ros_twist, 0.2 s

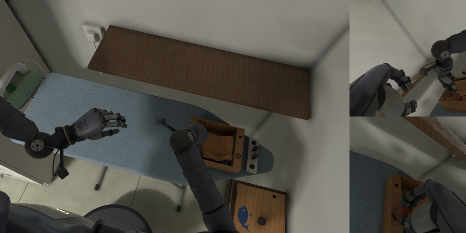R 491 -293 982, 0 0 -100, 88 -47 0, 12, tips 14 31 124, 23 59 125, 6 57 125, -10 43 56, -22 42 51. L 401 -55 1148, 47 -57 -67, -43 51 -74, 24, tips 15 -27 124, 23 -67 125, 7 -66 125, -10 -40 66, -21 -39 60. Base. Camera 120 -253 1833, 47 5 -88, 22 -97 7

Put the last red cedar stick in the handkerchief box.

right_twist: {linear: {x: 0.001, y: 0.000, z: -0.027}, angular: {x: 0.00, y: 0.00, z: 0.00}}
right_gripper: {position: 0.000}
right_thumb: {thumb_x: 0.000, thumb_y: 0.000, thumb_z: 0.000}
right_index: {index_x: 0.000, index_y: 0.000, index_z: 0.000}
right_middle: {middle_x: 0.000, middle_y: 0.000, middle_z: 0.000}
right_ring: {ring_x: 0.000, ring_y: 0.000, ring_z: 0.000}
right_little: {little_x: 0.000, little_y: 0.000, little_z: 0.000}
left_twist: {linear: {x: 0.000, y: 0.000, z: 0.000}, angular: {x: 0.00, y: 0.00, z: 0.00}}
left_gripper: {position: 0.024}
left_thumb: {thumb_x: 0.000, thumb_y: 0.000, thumb_z: 0.000}
left_index: {index_x: 0.000, index_y: 0.000, index_z: 0.000}
left_middle: {middle_x: 0.000, middle_y: 0.000, middle_z: 0.000}
left_ring: {ring_x: 0.000, ring_y: 0.000, ring_z: 0.000}
left_little: {little_x: 0.000, little_y: 0.000, little_z: 0.000}
cmd_vel: {linear: {x: 0.000, y: 0.000}, angular: {z: 0.00}}
